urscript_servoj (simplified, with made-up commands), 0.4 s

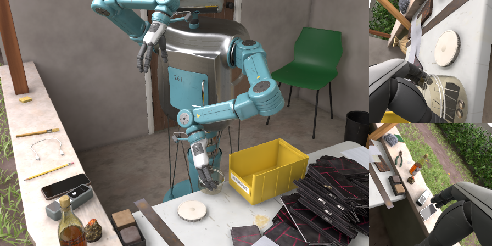R joints 139 7 -84 103 -87 96 -84, 408 43 419, 0 0 -100, 100 0 0, 96, tips 15 -12 123, 21 106 124, 4 106 125. L joints 93 41 -114 117 47 -105 106, 438 290 59, -26 38 -89, -84 -54 1, 78, tips 15 1 126, 21 -92 125, 4 -92 125. Torso joints 241. Camera 1340 801 816, -73 -50 -46, -56 83 -1
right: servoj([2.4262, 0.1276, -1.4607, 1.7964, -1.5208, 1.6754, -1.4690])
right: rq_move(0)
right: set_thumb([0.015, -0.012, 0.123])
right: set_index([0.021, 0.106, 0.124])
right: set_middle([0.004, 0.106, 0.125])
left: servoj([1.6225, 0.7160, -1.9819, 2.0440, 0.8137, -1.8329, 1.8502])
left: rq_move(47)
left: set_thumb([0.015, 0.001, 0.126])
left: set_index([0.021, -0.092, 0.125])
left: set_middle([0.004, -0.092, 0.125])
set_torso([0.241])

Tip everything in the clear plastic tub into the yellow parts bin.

right: servoj([2.4281, 0.1271, -1.4593, 1.7957, -1.5196, 1.6768, -1.4691])
left: servoj([1.6501, 0.9522, -1.9412, 2.1757, 0.7707, -1.6118, 1.9038])
left: rq_move(86)
left: set_thumb([0.015, -0.014, 0.128])
left: set_index([0.020, -0.079, 0.126])
left: set_middle([0.004, -0.085, 0.125])
